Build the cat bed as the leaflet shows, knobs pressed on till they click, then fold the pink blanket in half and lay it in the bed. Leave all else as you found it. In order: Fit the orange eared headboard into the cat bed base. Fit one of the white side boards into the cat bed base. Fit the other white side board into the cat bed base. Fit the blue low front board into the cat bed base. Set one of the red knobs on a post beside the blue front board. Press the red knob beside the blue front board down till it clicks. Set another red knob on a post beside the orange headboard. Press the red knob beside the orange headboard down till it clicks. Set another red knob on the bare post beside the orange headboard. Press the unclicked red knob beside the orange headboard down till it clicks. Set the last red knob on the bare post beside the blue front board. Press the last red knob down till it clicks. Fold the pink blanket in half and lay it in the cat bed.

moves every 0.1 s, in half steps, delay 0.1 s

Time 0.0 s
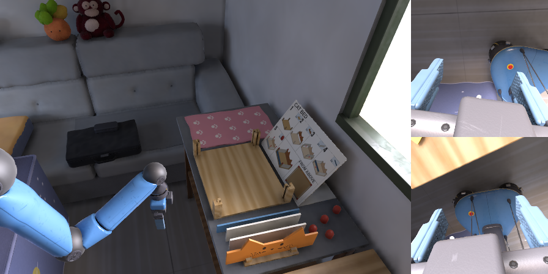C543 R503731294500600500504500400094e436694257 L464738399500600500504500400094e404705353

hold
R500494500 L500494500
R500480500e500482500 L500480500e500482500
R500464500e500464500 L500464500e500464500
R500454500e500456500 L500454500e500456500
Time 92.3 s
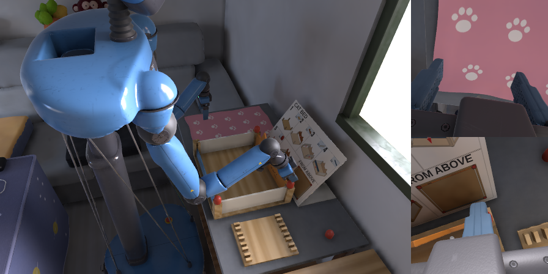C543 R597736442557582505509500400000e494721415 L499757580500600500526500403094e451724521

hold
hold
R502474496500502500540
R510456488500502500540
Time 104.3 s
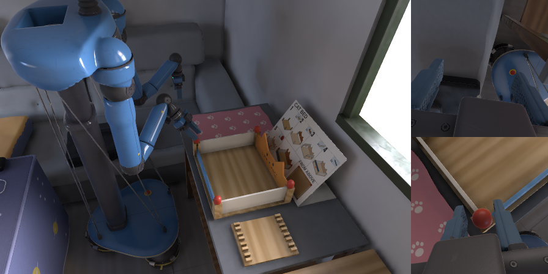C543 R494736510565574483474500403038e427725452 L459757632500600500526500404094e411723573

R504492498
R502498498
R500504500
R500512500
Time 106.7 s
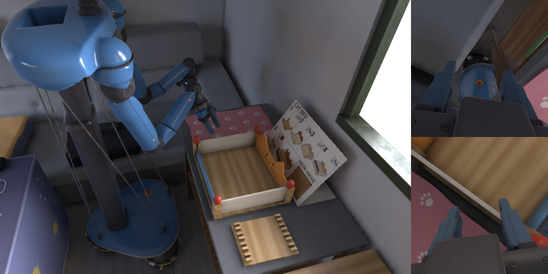C543 R516736519546585474451500413052e445721478 L478759623500600501562501422062e418722575

R573518540514528516500 L561506474500464500500
R563518538514528514500 L561508474500462498500
R553518535516528514500 L561508474500462498500
R543518535516528512500 L561508474500464498500
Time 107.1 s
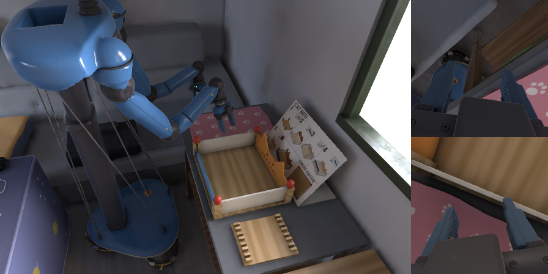C543 R534741529527593473430499428062e462712490 L493761617500600500584500445062e425720576

R535516533518530512500 L561506474500464500500
R527516531518530512500 L559506474500464500500
R521516529518530510500 L559506474500464498500
R515516526518528508500 L561508474500464498500
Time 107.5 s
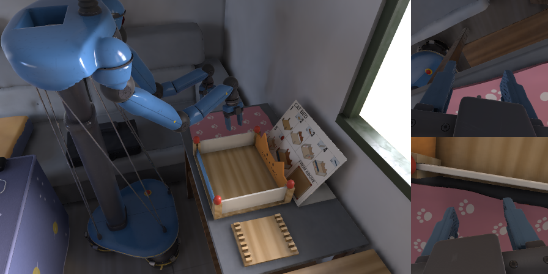C543 R541744536512597480416499446062e473703496 L507763611499600501595501470062e434717577

R513518526520528509500 L561508474500464498500
R513524526520530509500 L561506474500464498500
R513532526520528507500 L561506474498464500500
R511554522516522504500 L561506474498464500500
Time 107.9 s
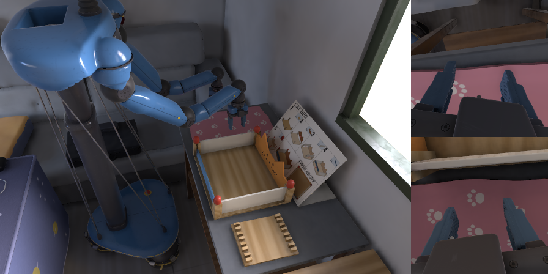C543 R544749542502600493406500466062e480698497 L520765605500600500600500498062e444712578

R508576516512516502500 L557506476500466498500
R504572508508510500500 L545506481500472498500
R502554502 L530504487500480498500
R500528500 L516500492
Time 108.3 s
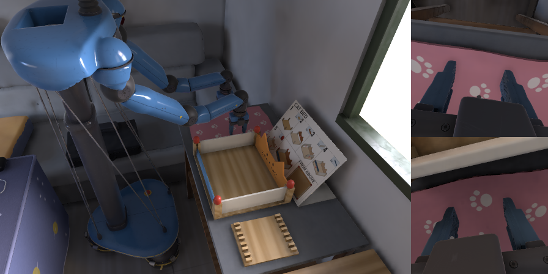C543 R546763544500600500403500477062e482696497 L531767601499600500598501519062e454706578

L504498498500498500500
hold
hold
R500516504 L498516504
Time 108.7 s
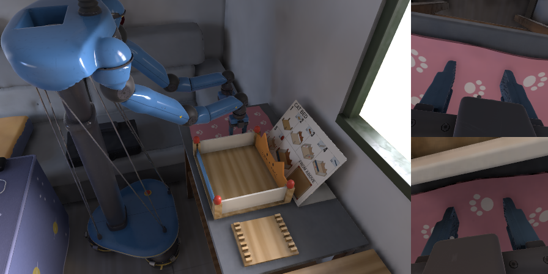C543 R546766544500600500403500477062e482696497 L533767600500600500597500523062e456704577

R500532508 L498530508
R498534506 L498532508500500498500
R500528504 L500526504
R500516500 L498516500
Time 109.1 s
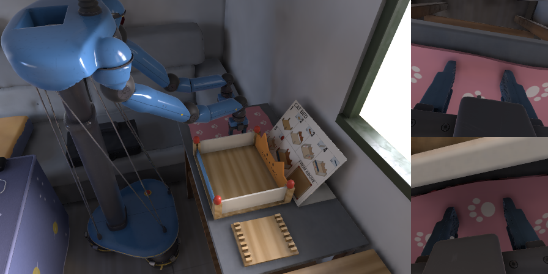C543 R546772546500600500403500476062e484693499 L532772601500600500597500523062e456704578

R500508500500500500490 L500508498500500500490
L500508498
R500508498500500502490 L500508496500500502490
hold
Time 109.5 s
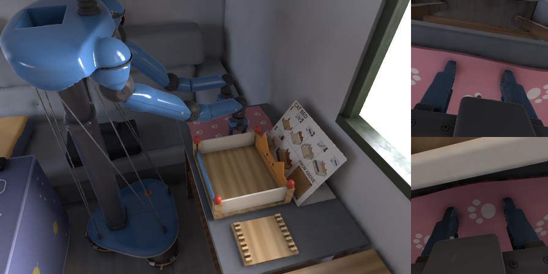C543 R546773546500600500403500476062e485692500 L532773601501600500597499523062e457703578

R500508496500500500490
R500508496500500500490 L500508496500500500490
R500508494500500500490 L500508494500500500490
R500508494500500500490 L500508494500500500490
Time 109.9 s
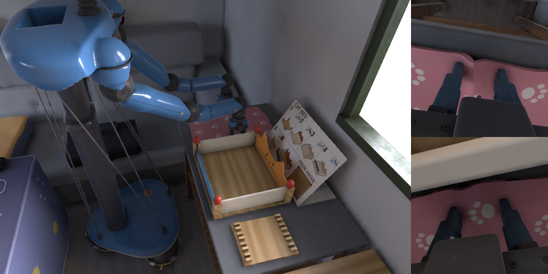C543 R546773546500600501403500476053e485692499 L532773601500600501597499524044e457704578

R500508492 L500508494498500500490
R502508494498500502490 L500508494498500500490
R502508492498500502490 L500508492
R502508492500500500490
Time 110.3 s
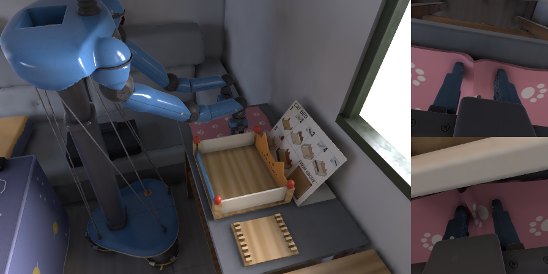C543 R546773545500600500403500476035e485693499 L532773601501600501597499524043e456704578

R502508492500500500490 L502508492
R500508492498500500490 L502508490
R500508492498500500490
R498508492498500502492 L500508494500500500490
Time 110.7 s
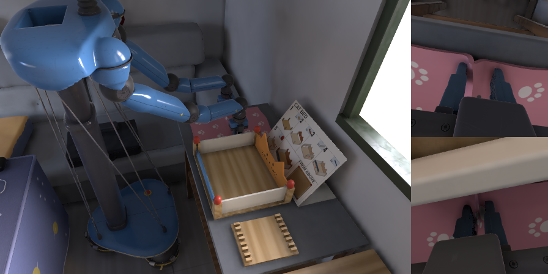C543 R546773545500600501403501476016e485693498 L533773600501600501597499524034e457704578

R498508492498500502492 L500508494500500500490
R496510494498500502495 L500508496498500500490
R496510496498500500495 L500508496498500500490
R498510496 L500508498500500502492
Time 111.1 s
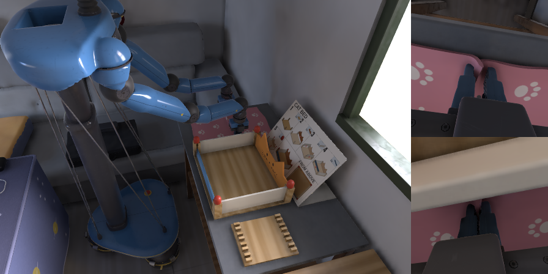C543 R547772544500600501403500476006e485693498 L533773600501600500597499524016e457704577

L500508498500500502492
hold
R498508498 L502504500500500498500
R496486498500500496500 L502484500500500494500
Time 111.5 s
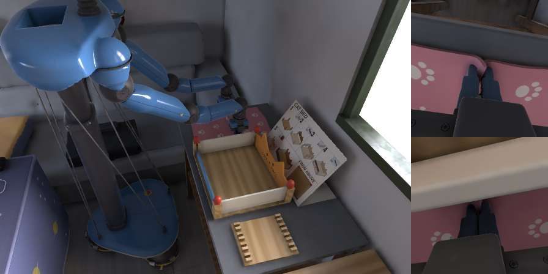C543 R547772544501600501403501476006e484693498 L533773599500600500597500524008e457704577

R496460498502500488500 L502458500502500488500
R498432500505500480500 L500430502505500478500
R496410500505500474500 L498412502507502472495
R494398500505500470500 L498400502507502470500
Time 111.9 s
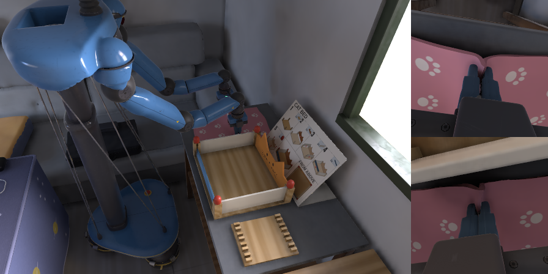C543 R547762544511599503404512476005e478701494 L533762600512599503596487523007e450709576

R496396500507500468500 L498396502507500470500
R500394500507500468500 L500394502507500470500
R502390500507502468500 L502392502507500468500
R500386500507502466500 L502388502509500466500
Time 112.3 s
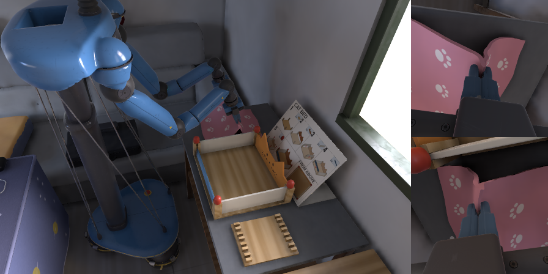C543 R546742544531595508408532477005e469709490 L533742600532594507592467522005e442714574

R498384498507500466500 L498386500509500468500
R498382498507500468500 L498384500507500470500
R498384498507500472500 L500384500507500472500
R502386500507500476500 L502386500507500474500
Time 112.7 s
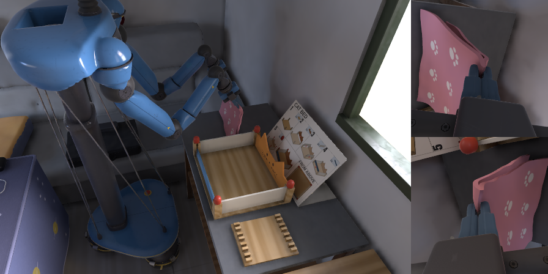C543 R546713544555582513420557480005e465710491 L533714600556582513580443519005e440715574

R502388498505500480500 L502388498505500478500
R507402480502502482500 L506400482504500482500
R513422456502500486500 L513420458504498486500
R522454427502500492500 L520452429502498492500
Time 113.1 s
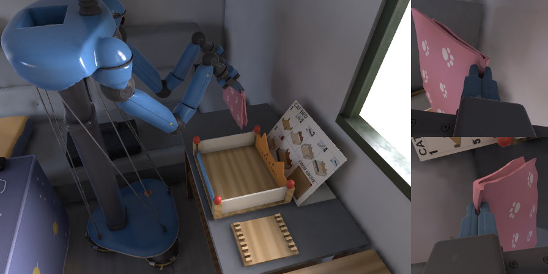C543 R547691542566573516429568483005e468707495 L534691598567572516570431517005e446712575

R531482403 L527482403
R533498391 L531496393
R533502393 L531498393
R533500395500498498500 L531500395
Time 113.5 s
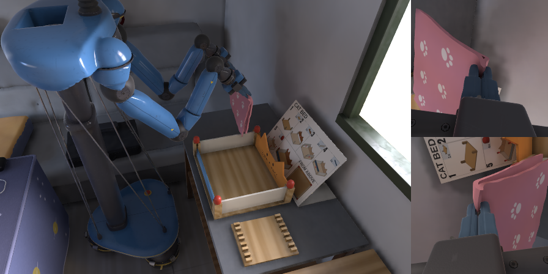C543 R553687521568572517430570483005e472708487 L540687577568571517569430517005e451709566

R531498397 L529500395500498498500
R531498395 L529500395
R531500393 L529498393
R531500393 L529500393
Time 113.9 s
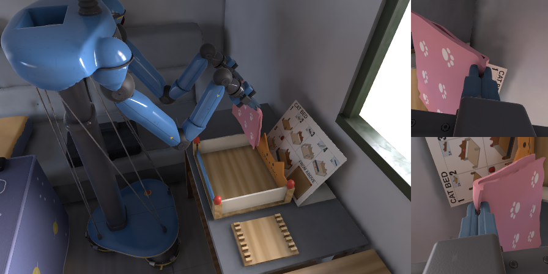C543 R559687501568571518431570482005e476710474 L545687556568571518569429518005e455707553

R531500395 L529498393
R531498395 L529498395
R531498395 L529500395
R533502397498498500500 L531504397500498500500
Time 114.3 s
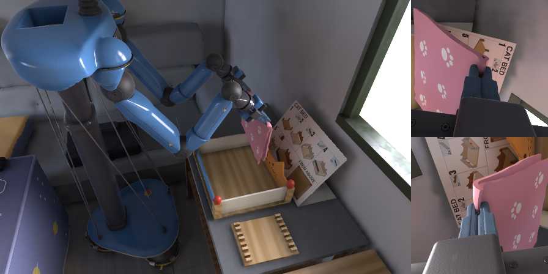C543 R567687474568571518431570482005e479710462 L553687530568571518569429518005e458701541

R533512403 L531510401
R528540431498500504500 L528536429498500502500
R525568463498500506500 L525568463496500506500
R522584489498500508500 L522586491496500510500
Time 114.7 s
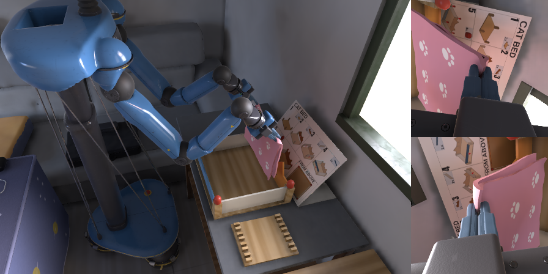C543 R574693456566573518429568481005e481708452 L559693511566572518570431519005e461695531

R516586502498502510500 L516588504496502510500
R496578504496500510500 L496582504496502510500
R472570495496500510500 L474574497498500510500
R454560487498500510500 L456560489498500510500
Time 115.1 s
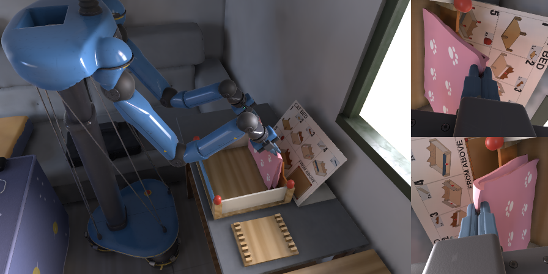C543 R576710456561578516425563480005e476712452 L562710511561577516575437520005e460697533

R444554482498500510500 L444554484498500510500
R438556484498500512500 L438558484496500512500
R438562484496500512500 L436564484496500514500
R438564484496500512500 L438566484498500514500
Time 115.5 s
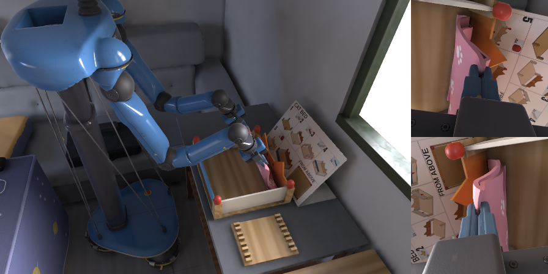C543 R563725452554583514420556479005e465717452 L549725507555583514580444521005e452704534

R438566484498500514500 L438566486498498512500
R438564482498500512500 L438564484496500512500
R440562482496500510500 L440562484496500512500
R444558484496500510500 L444560484498500510500
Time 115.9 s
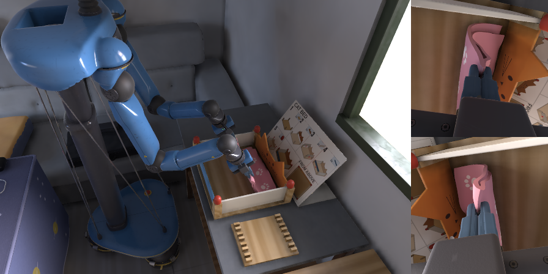C543 R550739448547588512415548477005e453722453 L535739504547587512584451523005e443710536

R446556487498500510500 L446558485498500508500
R448556487498500510500 L450556487498500508500
R450554487498500508500 L450554487498500510500
R452554487498500508500 L450554487498500510500
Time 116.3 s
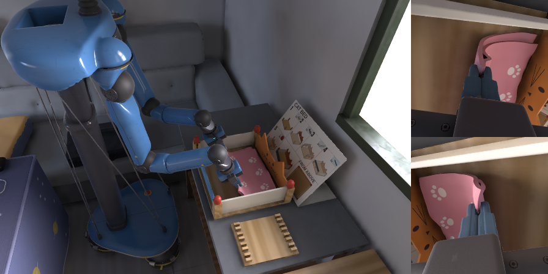C543 R539750445541590511413543476005e441724455 L525750501543590511587456523005e435715538

R452552487498500508500 L450552487498500508500
R456546489498500506500 L456546489498500506500
R464538491498500506500 L466538491498500506500
R478522495 L480522495
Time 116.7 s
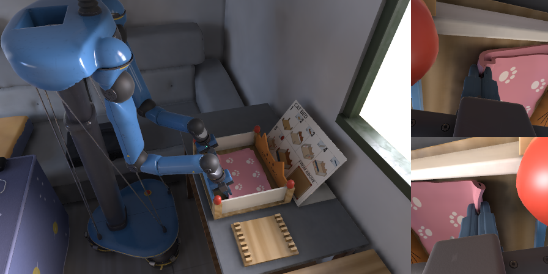C543 R528763443536593510411538476005e432725456 L514763498537592510589461524005e429718540

L492508498
hold
hold
R500500500500500500511 L500498502500500500512
hold
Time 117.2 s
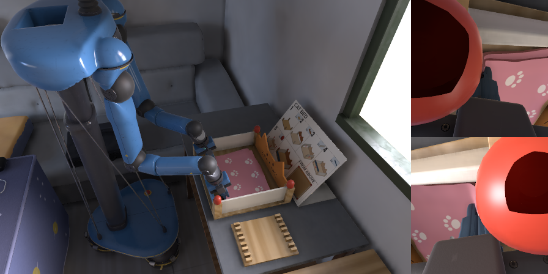C543 R527764442535593509410537476005e430725457 L512765497536593509590463524005e428718540

L500500500
hold
hold
hold
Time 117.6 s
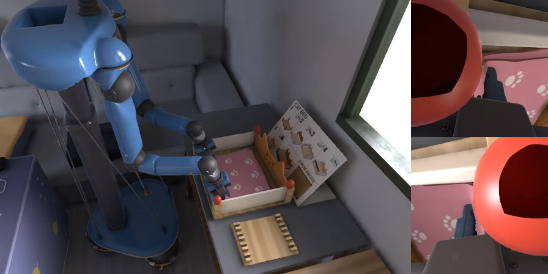C543 R526764442536593509410537476016e430725457 L512765497536593510589462524017e428718540

hold
R494500498498500508500 L492500498498500508500
R486502496498500516500 L484500498496500516500
R480502493495500522500 L480500495495500522500
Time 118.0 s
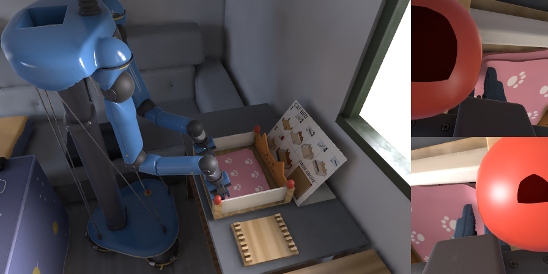C543 R526764442532594508409533475016e431725457 L511765497533594508591466525017e428718540

R478500493493500524500 L476498493493500524500
R484486496496500516500 L482486496496500518500
R494468500500500504540 L492472500498500508540
R502444502502500496540 L500446502502500496540
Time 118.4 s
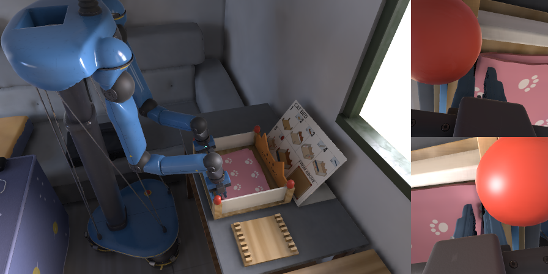C543 R522763441519598505405520475016e435725456 L507763496519598505595480525017e431717539

R508424502502500488540 L508424502504500488540
R522414505504500484540 L522414505504500484535
R536414509507500480540 L534414509505500480500
R550416513507500478527 L548416513507500478500
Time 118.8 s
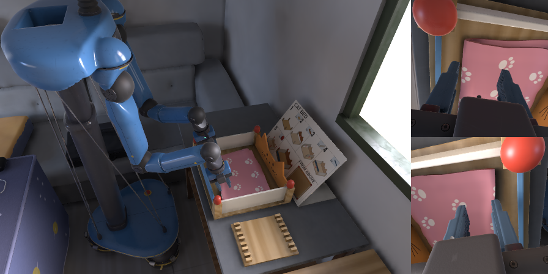C543 R525746442529596508408530475040e438724455 L510746497529596507592471525057e432716538

R558420516507500478500 L558418516507500476500
R560422518507500478500 L562420516507500476500
R556426516507500478500 L558424516507498478500
R542442511504500482500 L544440513506498482500
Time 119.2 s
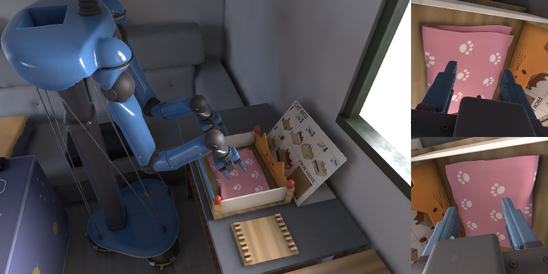C543 R536730445542590512413544477060e447723453 L521730500543590511587456523060e437713535

R528462507502500488500 L528460509504500488500
R514480504502500492500 L512480502
R504492502 L504492500500500498500
hold
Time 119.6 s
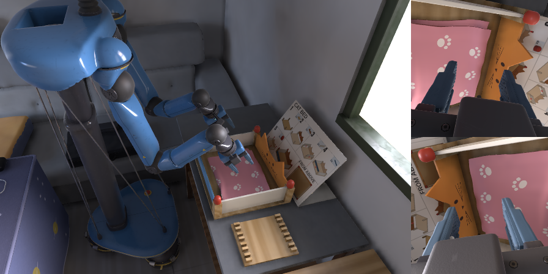C543 R543721446551585514418553478060e452722452 L528721502551585514582447522060e441710533

hold
hold
hold
hold
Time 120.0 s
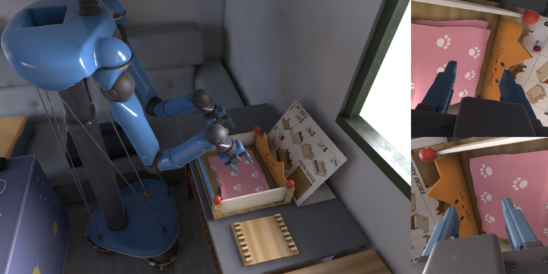C543 R543721446551585514418553478060e452722452 L528721502551585514582447522060e441710533

hold
hold
hold
hold
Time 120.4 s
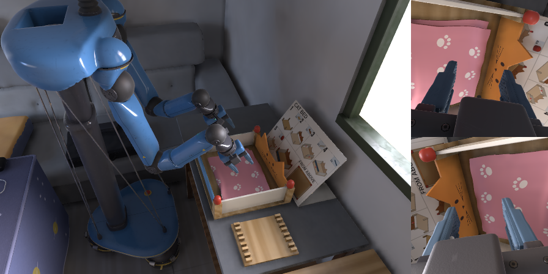C543 R543721446551585514418553478060e452722452 L528721502551585514582447522060e441710533

done
